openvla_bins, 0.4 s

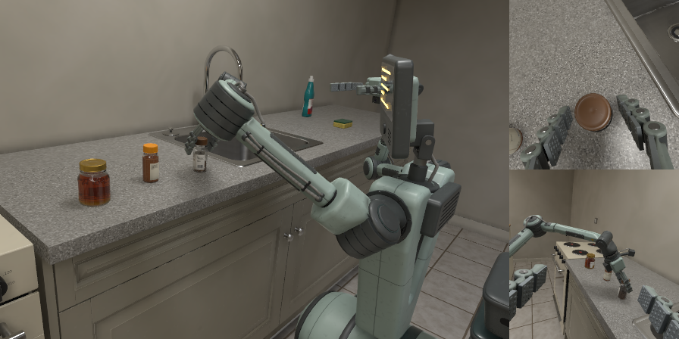R 248 -226 1082, -92 12 -36, -38 -25 89, 116. L -163 -67 1155, -42 61 67, 77 -15 62, 64. Camera 399, 8 -94 -32

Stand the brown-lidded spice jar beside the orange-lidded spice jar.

128 128 128 128 128 128 255 128 129 128 128 128 128 64
